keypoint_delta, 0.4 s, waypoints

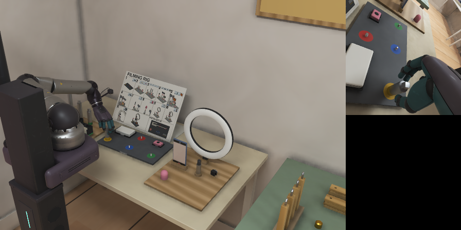R -324 970 1628, 0 100 -1, 65 -1 -76, 34, tips 12 22 124, 24 71 125, 7 71 126, -10 40 62, -22 39 55. Base. Camera 1781, 1 47 88, 100 -2 0

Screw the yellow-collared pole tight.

R501500500486500473511500528t502501501i499500500m499499500r500500503l501500502 B500500500
